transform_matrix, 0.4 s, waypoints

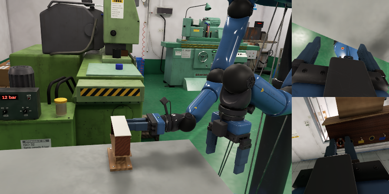R 721 -63 960, 97 -26 0, 26 97 0, 23. L 586 269 979, 0 0 -100, 0 -100 0, 94. Camera 1055 667 1322, -45 -84 -30, -89 46 5
right matrix: -0.001 0.257 0.966 0.721 0.000 0.966 -0.257 -0.063 -1.000 0.000 -0.001 0.960; gripper: 0.023
left matrix: 1.000 0.000 -0.001 0.586 0.000 -1.000 0.000 0.269 -0.001 0.000 -1.000 0.979; gripper: 0.094

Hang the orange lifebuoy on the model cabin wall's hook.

right matrix: -0.003 0.258 0.966 0.724 0.003 0.966 -0.258 -0.064 -1.000 0.002 -0.004 0.952; gripper: 0.021
left matrix: 1.000 0.000 -0.001 0.585 0.000 -1.000 0.000 0.269 -0.001 0.000 -1.000 0.979
